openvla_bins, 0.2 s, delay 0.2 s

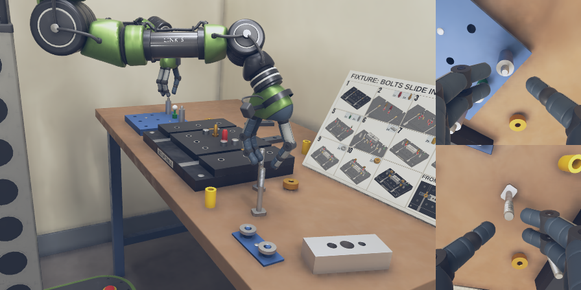R 98 28 802, -4 94 33, -79 -24 57, 26, tips 0 -22 145, 12 21 147, -12 21 146. L -180 -202 1465, -5 94 33, 47 -27 84, 36, tips 0 27 146, 12 -26 147, -12 -26 147. Base. Camera 413, 5 -94 -33

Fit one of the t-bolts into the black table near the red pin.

127 149 136 128 128 128 24 128 131 127 128 126 127 128 126 128 128 128 128 128 128 128 72 128 128 128 128 128 128 128 128 128 128 128 128
